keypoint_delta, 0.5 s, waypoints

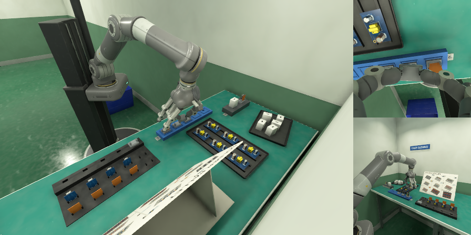R 28 434 572, -6 98 19, -90 3 -43, 28, tips 0 -29 158, 30 101 173, 0 23 160, -30 102 173. Base. Camera 564, 0 61 80, 100 0 0

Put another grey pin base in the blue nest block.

R541498646522504430555503434t500504498i500500500m500495498r500499501 B500500500
